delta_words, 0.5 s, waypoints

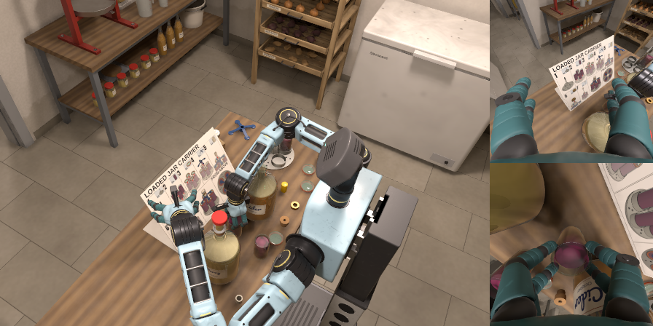R 14 1343 863, 0 100 0, -39 0 92, 40, tips 19 -28 130, 19 28 131, -19 28 131, -19 -28 131. L -173 1022 710, -27 57 77, 94 0 33, 112, tips 19 66 131, 19 -66 131, -19 -66 131, -19 66 131. Base. Camera 2198, 3 76 65, 100 -4 0

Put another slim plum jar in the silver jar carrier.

R up 18 close 16t499526490i500461481m500462482r500538482 L right 0 tipaway 0 B500500500
